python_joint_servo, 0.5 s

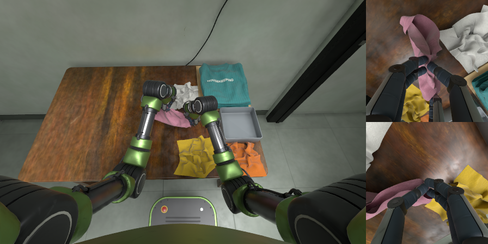R joints -18 8 99 19 -72 143, 547 -48 86, 5 -6 -100, -61 -79 2, 0, tips 0 -7 146, 12 4 147, -12 5 148. L joints -14 15 97 14 -73 149, 608 79 133, 10 8 -99, 74 -68 2, 0, tips 0 8 147, 12 -7 148, -12 -7 147. Torso joints 621. Base. Head 0 60. Camera 100 0 859, 50 0 -87, 0 -100 0
right.servo_j([-0.307, 0.145, 1.722, 0.332, -1.265, 2.501])
right.gripper.move(0.000)
right.move_thumb(0.000, -0.007, 0.146)
right.move_index(0.012, 0.004, 0.147)
right.move_middle(-0.012, 0.005, 0.148)
left.servo_j([-0.243, 0.263, 1.696, 0.241, -1.272, 2.609])
left.gripper.move(0.000)
left.move_thumb(0.000, 0.008, 0.147)
left.move_index(0.012, -0.007, 0.148)
left.move_middle(-0.012, -0.007, 0.147)
torso.move(0.621)
base.move(0.000, 0.000, 0.000)
head.move(-0.001, 1.049)

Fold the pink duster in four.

right.move_thumb(0.000, 0.006, 0.140)
right.move_index(0.012, -0.006, 0.143)
right.move_middle(-0.012, -0.006, 0.143)
left.servo_j([-0.247, 0.262, 1.858, 0.267, -1.386, 2.559])
left.move_thumb(0.000, 0.001, 0.144)
left.move_index(0.012, 0.000, 0.145)
left.move_middle(-0.012, -0.001, 0.145)
base.move(0.000, 0.000, -0.001)
head.move(0.002, 1.049)
